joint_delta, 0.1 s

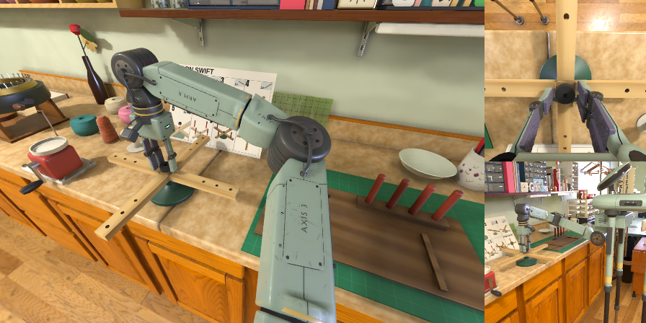R joints -4 107 -74 86 -73 106 -86, 568 402 102, -1 0 -100, -1 100 0, 42. Torso joints 619. Base. Camera 236 33 447, 74 30 -61, 38 -93 0

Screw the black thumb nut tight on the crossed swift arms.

R499502498498499499208500 B500500500
